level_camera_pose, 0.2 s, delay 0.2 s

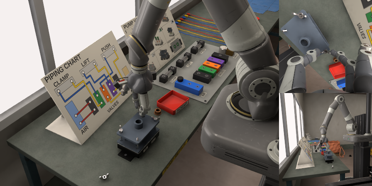R -2 771 934, 0 100 0, -36 0 93, 32, tips 0 -29 176, 30 113 167, 0 26 178, -30 112 167. Camera 1671, 0 60 80, 100 0 0
R499693484500600500464500593032t500500500i500500500m500500500r500500500

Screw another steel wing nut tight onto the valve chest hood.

R499693483500600500464500593016t500503499i500504497m500495498r500505496
